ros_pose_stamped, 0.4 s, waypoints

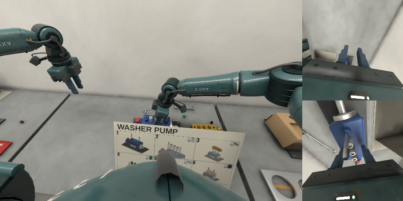R 459 19 114, -1 24 -97, -100 0 1, 51. L 468 372 270, 0 1 -100, 100 0 0, 28. Base. Head 6 45. Camera 110 9 590, 70 8 -71, 11 -99 0
right_pose: {position: {x: 0.4585, y: 0.0194, z: 0.1140}, orientation: {x: -0.701, y: 0.703, z: 0.087, w: 0.083}}
right_gripper: {position: 0.0510}
left_pose: {position: {x: 0.4682, y: 0.3724, z: 0.2696}, orientation: {x: -0.707, y: -0.707, z: -0.002, w: 0.003}}
left_gripper: {position: 0.0279}
base: {forward: 0.0000, left: 0.0000, turn_left: 0.000}
head: {pan: 0.108, tilt: 0.784}

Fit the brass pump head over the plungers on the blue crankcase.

right_pose: {position: {x: 0.4588, y: 0.0166, z: 0.1160}, orientation: {x: -0.701, y: 0.702, z: 0.088, w: 0.083}}
right_gripper: {position: 0.0575}
left_pose: {position: {x: 0.4683, y: 0.3724, z: 0.2696}, orientation: {x: -0.707, y: -0.707, z: -0.002, w: 0.003}}
base: {forward: -0.0002, left: 0.0001, turn_left: 0.000}
